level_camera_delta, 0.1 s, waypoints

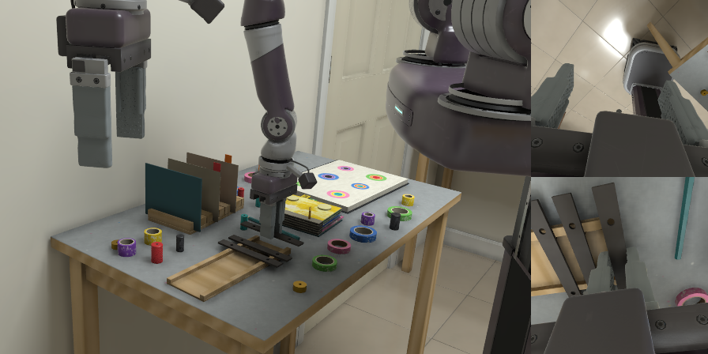R 41 476 1075, 0 100 0, 60 0 80, 17. L -138 154 546, 0 100 0, 8 0 100, 94. Base. Camera 515, 2 32 95, 100 -6 0

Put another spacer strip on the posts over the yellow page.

R530466568499500500483 L500500501500500500500 B500500500
